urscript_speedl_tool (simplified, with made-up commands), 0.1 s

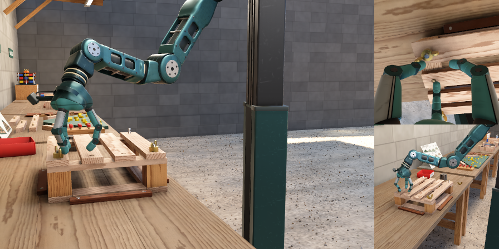R -284 177 970, 0 100 0, 33 0 94, 58, tips 0 -35 152, 33 19 152, -33 19 152. Base. Camera 306, 0 13 99, 100 0 0

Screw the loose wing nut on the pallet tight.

speedl(in_tool([0.039, -0.023, 0.005, 0.00, 0.00, 0.00]), a=5)
rq_move(152)
set_thumb([0.000, 0.000, 0.000])
set_index([0.000, 0.000, 0.000])
set_middle([0.000, 0.000, 0.000])
set_base([0.000, 0.000, 0.00])
